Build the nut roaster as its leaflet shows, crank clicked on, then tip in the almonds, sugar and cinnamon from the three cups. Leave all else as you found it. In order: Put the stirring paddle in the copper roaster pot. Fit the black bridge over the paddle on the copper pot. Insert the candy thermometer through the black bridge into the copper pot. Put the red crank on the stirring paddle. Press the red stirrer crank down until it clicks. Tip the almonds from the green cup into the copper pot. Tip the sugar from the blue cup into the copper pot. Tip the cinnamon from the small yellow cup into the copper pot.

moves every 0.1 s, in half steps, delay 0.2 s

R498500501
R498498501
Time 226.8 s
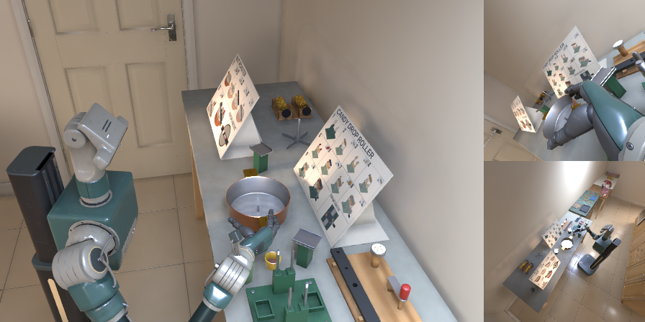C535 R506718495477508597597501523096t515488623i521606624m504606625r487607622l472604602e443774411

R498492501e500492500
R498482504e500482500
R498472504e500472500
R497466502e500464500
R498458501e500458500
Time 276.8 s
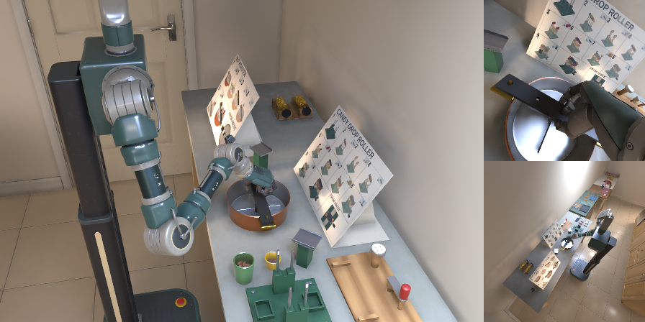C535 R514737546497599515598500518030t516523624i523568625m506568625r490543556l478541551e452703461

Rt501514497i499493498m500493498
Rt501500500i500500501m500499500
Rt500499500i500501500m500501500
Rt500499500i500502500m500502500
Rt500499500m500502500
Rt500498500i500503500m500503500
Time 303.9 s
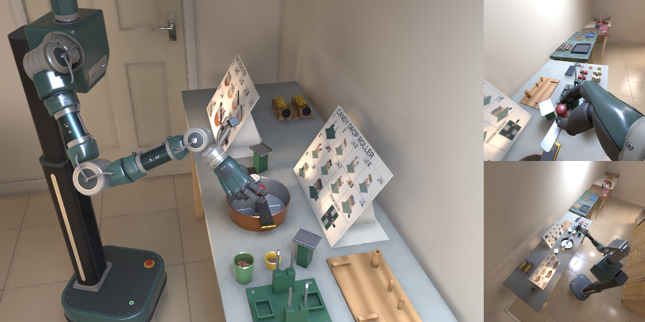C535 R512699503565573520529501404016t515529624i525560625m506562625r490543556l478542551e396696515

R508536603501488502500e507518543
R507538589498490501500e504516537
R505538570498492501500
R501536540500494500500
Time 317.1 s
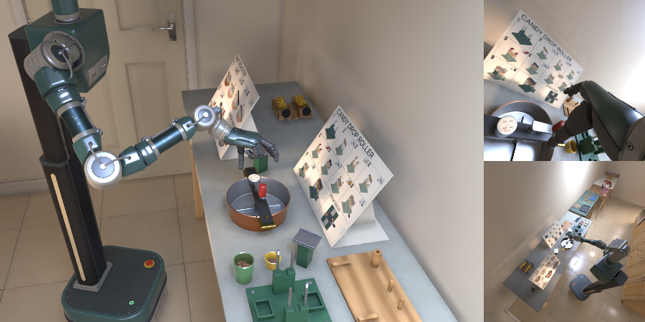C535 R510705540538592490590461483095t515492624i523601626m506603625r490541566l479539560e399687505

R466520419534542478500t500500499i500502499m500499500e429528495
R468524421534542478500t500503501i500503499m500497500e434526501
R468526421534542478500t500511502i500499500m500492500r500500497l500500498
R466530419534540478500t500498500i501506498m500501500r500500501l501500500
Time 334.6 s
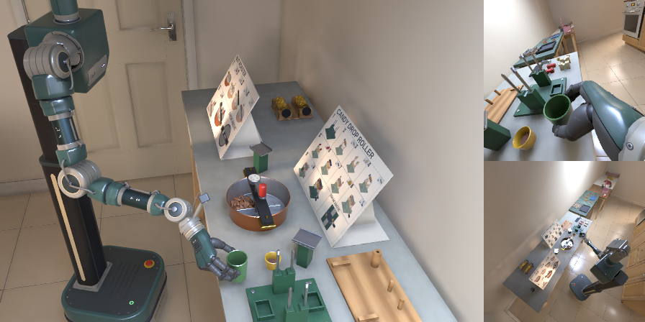C535 R495744471582556494492501400050t515512624i523578625m506577625r490542556l478542551e379707528

hold
hold
R498500501501500502500t501515499i500493500m500493499r500501500
Rt500505500i500498500m500498500
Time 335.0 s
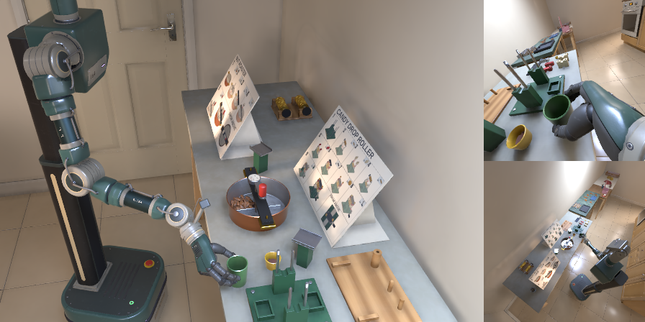C535 R495747471582556494492500400050t515512624i523578625m506577625r490542556l478542551e380707529

Rt500499500i500501500m500501500r500499500
Rt500499500m500501500r500499500
Rt500499500i500502500m500502500
Rt500498500i500503500m500502500
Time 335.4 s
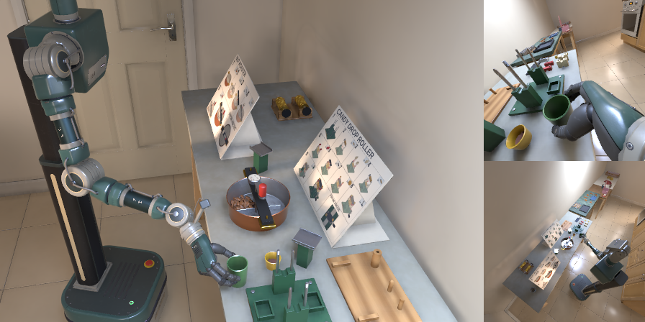C535 R494747471582557494492501400054t516510624i524579625m506579625r490542556l478542551e380707528

Rt500495500i500506500m500507500r500500501l500499501
Rt500490500i500511500m500512500r500498503
Rt499493500r500499506l500499504
Rr500499504l501499503
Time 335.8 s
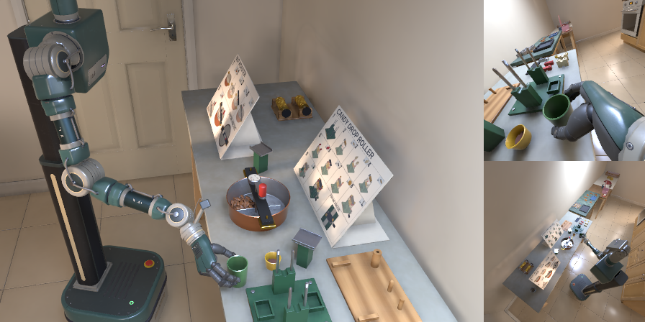C535 R494747471582557494492501400065t516505625i524585625m506585625r490541557l478541551e380707528

Ri500502500r500500503l501499506
Rm500501500r500500502
Rr500500502l500499504
Rr500500502l500500502
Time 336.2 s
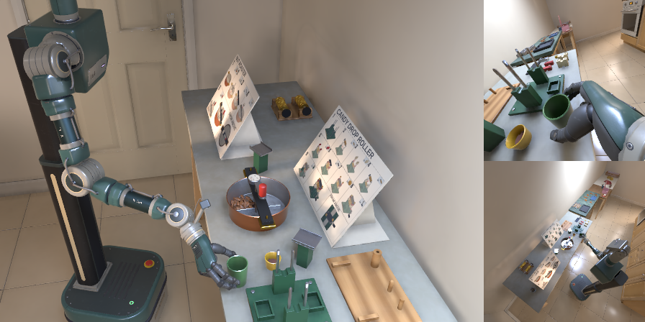C535 R494747471582557494492501400075t515501624i524591625m506591625r490540562l479539557e380707528

Rr500500502
Rr500500502l501500501
Rr500500502
hold
R481480502
R453450505e441502481
R428430512500506500500e419506485
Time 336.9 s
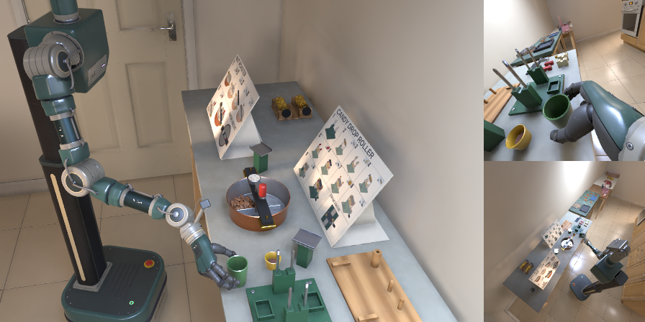C535 R494747471582557494492501400075t515501624i524592625m506592625r490540566l479539560e379707528

R419426526500516503500e428510509
R417434541502528506500
R415442547503536507500e465518559
R412452550505542509500e469512545
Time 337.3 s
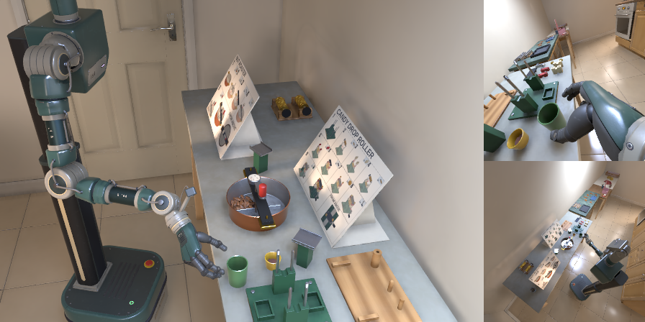C535 R480734474581558488485501401075t515501624i524592625m506592625r490540566l479539560e364710530

R408458548505546509500e473506527
R406466549505548509500e477502519
R403474552505548509500e481502515
R409482552505548509500e486500511
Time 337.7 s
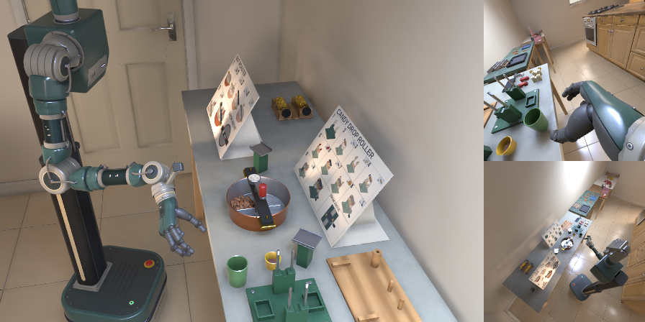C535 R462724482570564469457503410075t515501624i524592625m506592625r490540566l479539560e358711537

R413490549505544509500e489500509
R426498541503540507500e494502518
R438502534502532506500e496506527
R458502524501522504500
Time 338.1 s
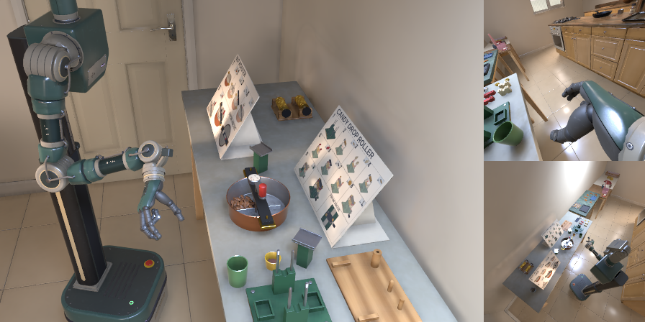C535 R443722491554569452432502427075t515501624i524592625m506592625r490540566l479539560e355711540

R479502512
hold
R498500501500502500500
hold
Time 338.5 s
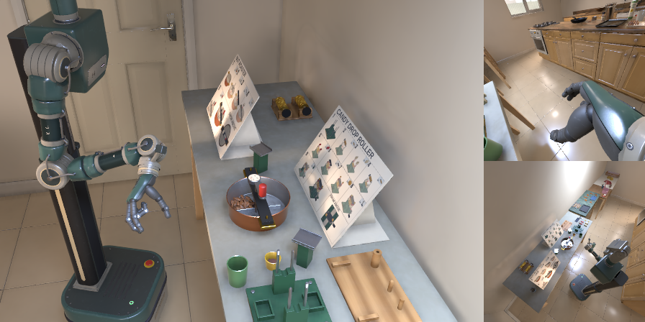C535 R436722495546570446423501436075t515501624i524592625m506592625r490540566l479539560e354712543

hold
hold
B498507504
B495519512
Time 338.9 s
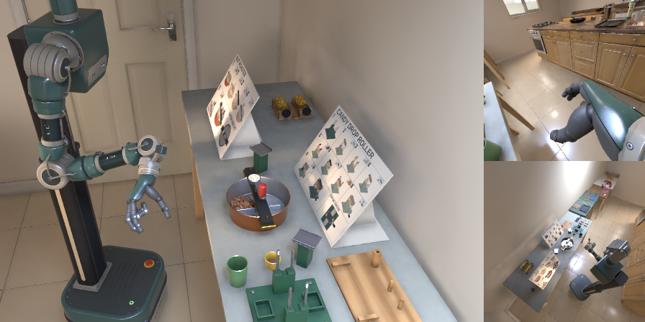C535 R436722495545571446423501437075t515501624i524592625m506592625r490540566l479539560e355712543

R499498506 B491533521
B488546529
B485555535
B483562539
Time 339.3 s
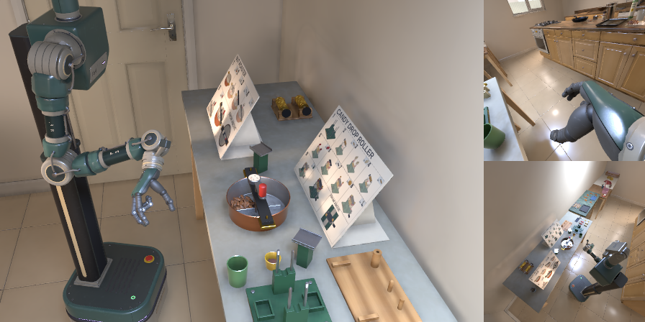C535 R440723510548571448426501433075t515501624i524592625m506592625r490540566l479539560e356712555

B482564541
B483563540
B484558538
B486551533
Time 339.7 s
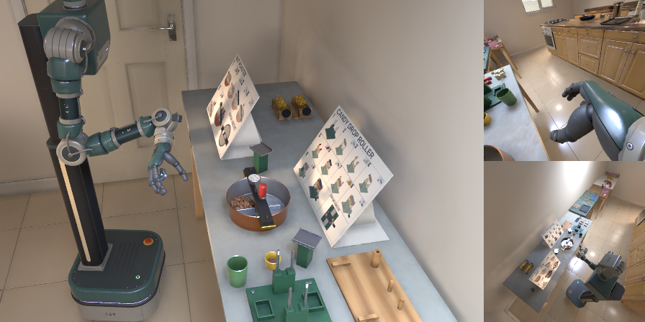C535 R447722547554570454434501425075t515501624i524592625m506592625r490540566l479539560e359712581

B489541527
B492529518
B496515510
B499508505
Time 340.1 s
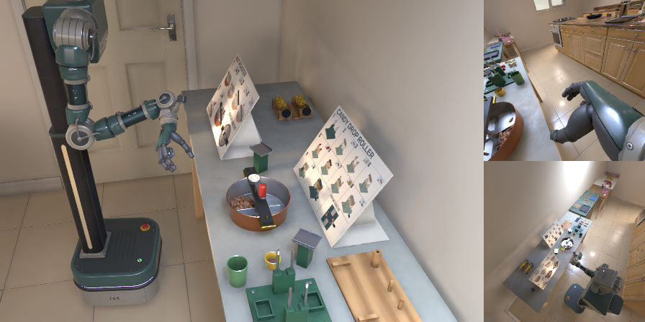C535 R449722573557570458440501420075t515501624i524592625m506592625r490540566l479539560e358712600

B501512508
B501526517
B500542527
B499555534
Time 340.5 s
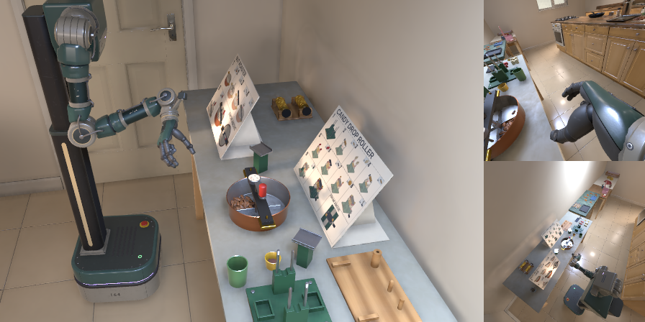C535 R450723579558571460442502419075t515501624i524592625m506592625r490540566l479539560e359712606

B498563538
B498566540
B498565541
B498561539
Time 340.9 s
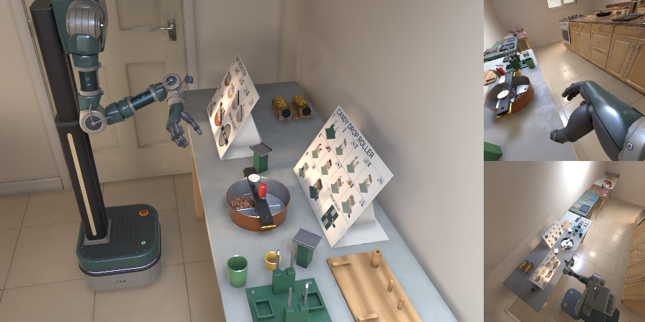C535 R455722616562570466451501413075t515501624i524592625m506592625r490540566l479539560e362712631

B498555536
B499545529
B500533522
B500520513
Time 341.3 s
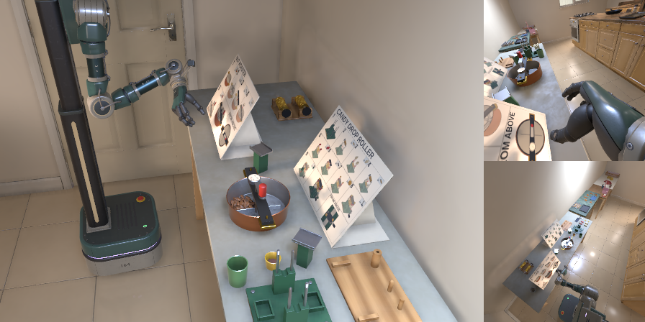C535 R456722650565570472460501408075t515501624i524592625m506592625r490540566l479539560e362712656

B500509506
B503510506
B506521514
B510538525
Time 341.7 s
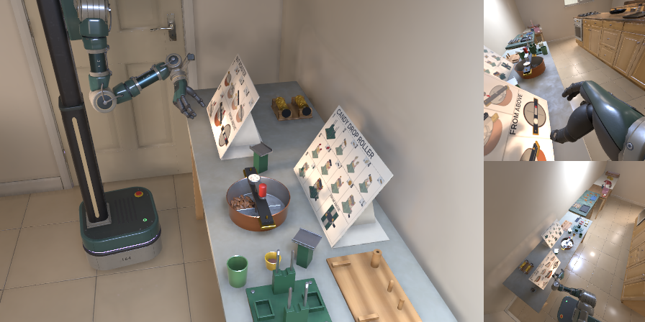C535 R456723659566571474462501407075t515501624i524592625m506592625r490540566l479539560e361712662

B512551533
B515560538
B516565541
B516565542
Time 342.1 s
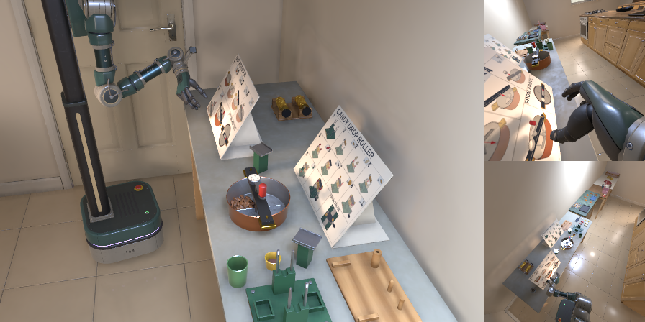C535 R458722688568570480470501404075t515501624i524592625m506592625r490540566l479539560e364712684

B514562540
B512555536
B511546530
B508533523
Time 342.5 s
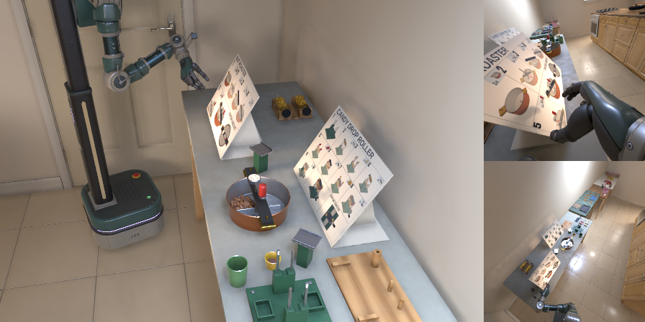C535 R458722728570571487481501402075t515501624i524592625m506592625r490540566l479539560e364712712

B505520513
hold
hold
hold
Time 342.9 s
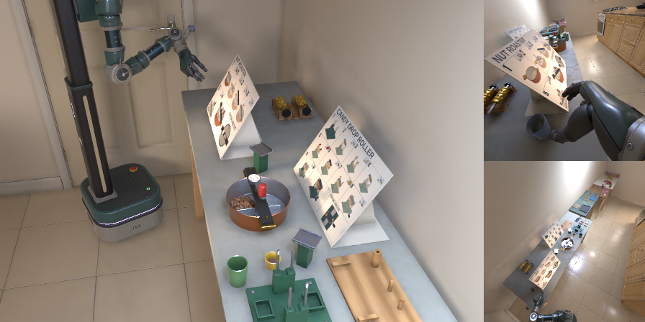C535 R455722744570570490486501401075t515501624i524592625m506592625r490540566l479539560e363712724

hold
hold
hold
hold
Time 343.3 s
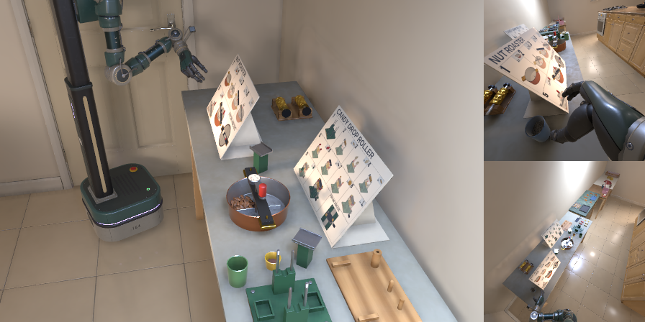C535 R456723742570571491486501401075t515501624i524592625m506592625r490540566l479539560e363712723

hold
hold
R523514510t500496500i500505500m500505500
R547528517500498500500t500491500i500509500m500509500
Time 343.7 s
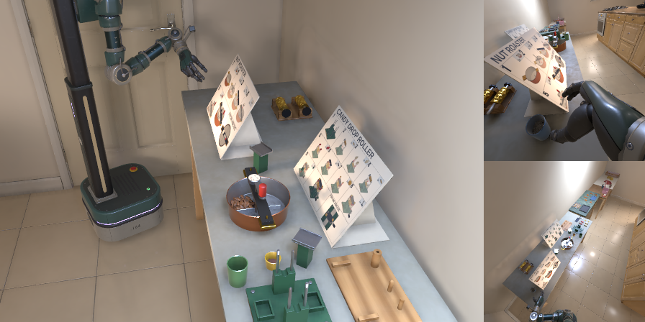C535 R456722743570571491486501401075t515501624i524592625m506592625r490540566l479539560e363712724

R555538520
R544538516497498500500
R531534513
R522526508
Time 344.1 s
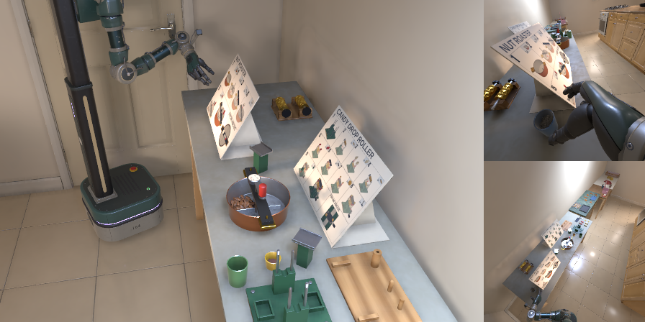C535 R466729746570571491486501401093t515492624i524601625m506600625r490540566l479539560e370713728

R511516504e512498498
hold
hold
hold
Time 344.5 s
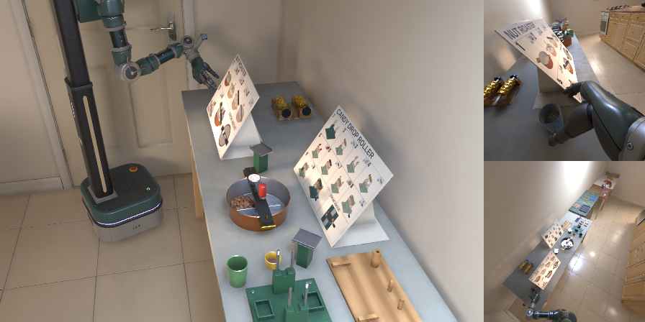C535 R469733747570570491487500401093t515492624i524601625m506601625r490540566l479539560e372712729

R507514499t500502500i500497500m500497500
R519532498t500508500i500495500m500495500
R525542496501498502500t500510500i500495500
R525540496t500504500i500495500m500495500
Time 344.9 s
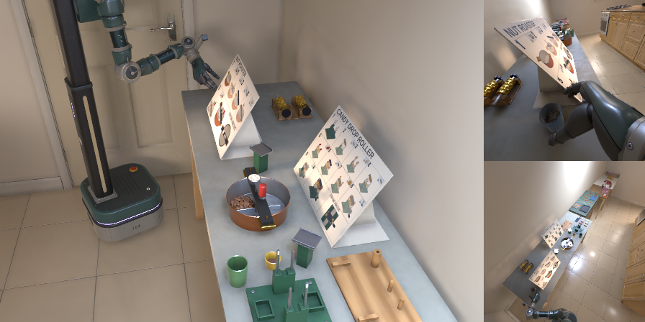C535 R471736747570570491487500401088t515495625i524598625m506598625r490540566l479539560e373712730

R523534497t500503500i500495500m500495500
R522528498t501500500i500499500m500499500
R516522498t500506500i500499500m500499500r500500499l500500499
R512516498t500501500i500499500m500498500r500500501l499500500
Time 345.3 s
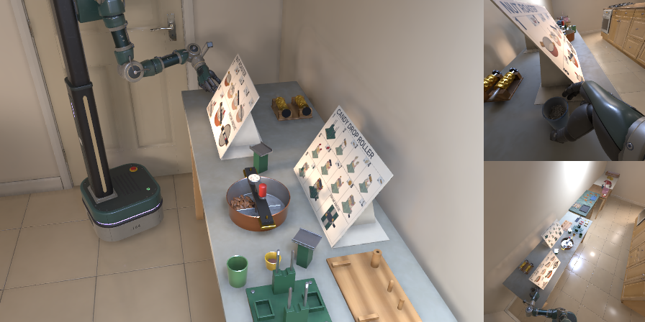C535 R476744746570571492488500401076t515501625i524592625m506593625r490540566l479539560e376712731

R504508499t500503500i500497500r500501500l500500499
Rt500509500i500493500m500493499r500500498l500500498
R497498500t500499500i500499500m500499500r500500501l501500500
Ri500501500r500500501
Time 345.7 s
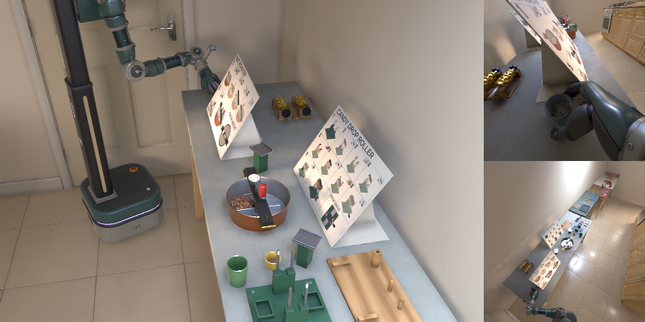C535 R478746746570571492488500401069t515506625i524589625m506590625r490541565l478539559e377712731

hold
Rt500502500i500495500m500495500l500500501
Rt500503500i500495500m500495500
Ri500495500m500495500
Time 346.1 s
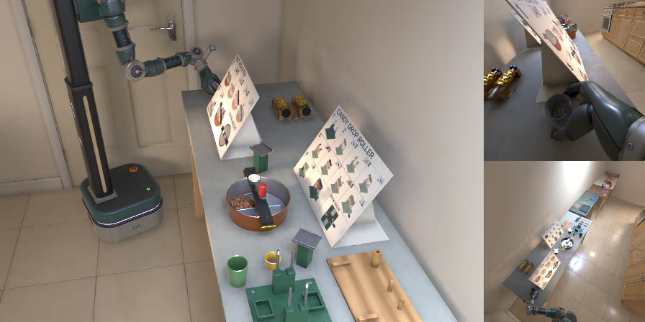C535 R478746746570571492488501401071t515504625i524589625m506589625r490540566l479539559e377712731

Rt500503500i500495500m500495500
Ri500495500m500495500
Rt500503500i500495500m500495500
Rt500503500i500501500m500495500
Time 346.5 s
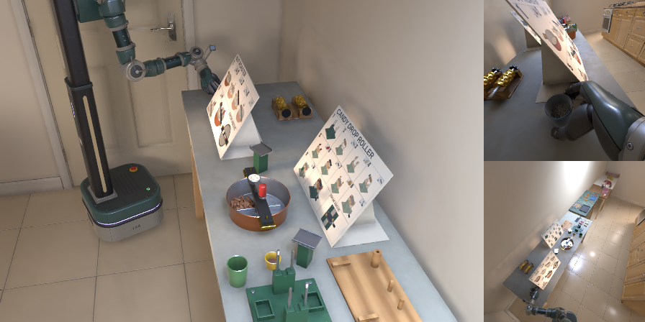C535 R478746746570571492488501401060t515508625i524582625m506582625r490541566l479539560e377712731

Rt500503500i500502500m500495500
Rt500504500i500502500m500495500
Rm500501500
Rt500505500i500497500m500498499r500500499l500500499
Rt501512499i499493500m500495499r500500497l500500497
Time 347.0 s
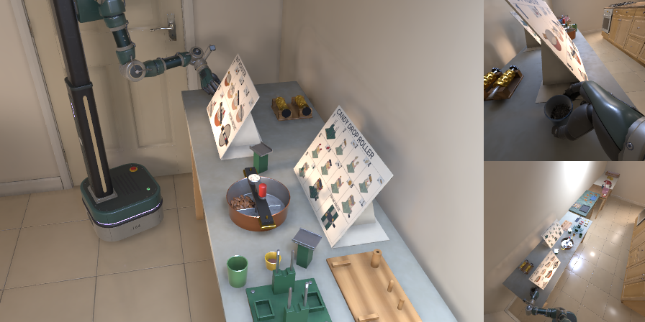C535 R478746746570571492488500401055t515510625i524583625m506578626r490541566l479539560e377712731

Rt501516498i499491499m500490498l501500497
Rr500500497
Rt501518497i500491499m500488497r500500497l501501497
hold
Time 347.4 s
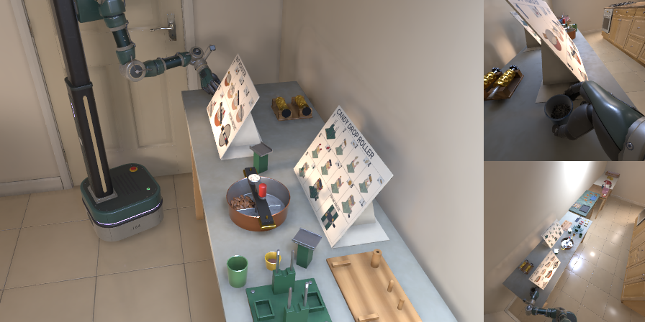C535 R478746746570571492488501401051t515512625i523579625m506577625r490540563l479539557e377712731

R497494500r500500497
R497486500r500500497l500500498
R498474501e507498492
R498462501r500501497l500500498
